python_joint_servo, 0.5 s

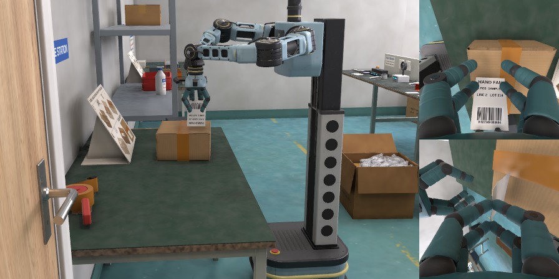R joints 99 8 -122 76 -12 30 -77, 493 150 983, -6 79 -61, 2 -61 -79, 0, tips 19 -2 130, 19 11 130, -19 5 130, -19 -3 130. L joints 81 55 -83 95 85 -90 -145, 504 270 965, 0 0 -100, 100 -9 0, 32, tips 19 24 131, 19 -24 131, -19 -24 131, -19 24 131. Torso joints 730. Base. Camera 603 2203 1328, -8 -97 -25, -100 8 -1
right.servo_j([1.734, 0.148, -2.128, 1.329, -0.207, 0.523, -1.350])
right.gripper.move(0.000)
right.move_thumb(0.019, -0.002, 0.130)
right.move_index(0.019, 0.011, 0.130)
right.move_middle(-0.019, 0.005, 0.130)
right.move_ring(-0.019, -0.003, 0.130)
left.servo_j([1.407, 0.955, -1.451, 1.659, 1.475, -1.563, -2.535])
left.gripper.move(0.032)
left.move_thumb(0.019, 0.024, 0.131)
left.move_index(0.019, -0.024, 0.131)
left.move_middle(-0.019, -0.024, 0.131)
left.move_ring(-0.019, 0.024, 0.131)
torso.move(0.730)
base.move(0.000, 0.000, 0.000)

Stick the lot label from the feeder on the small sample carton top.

right.servo_j([1.695, 0.147, -2.124, 1.313, -0.220, 0.534, -1.383])
right.move_thumb(0.019, 0.002, 0.128)
right.move_index(0.019, 0.005, 0.127)
right.move_middle(-0.019, -0.001, 0.126)
right.move_ring(-0.019, 0.004, 0.127)
left.servo_j([1.404, 0.936, -1.451, 1.669, 1.470, -1.563, -2.506])
left.move_index(0.019, -0.025, 0.131)
left.move_ring(-0.019, 0.024, 0.130)
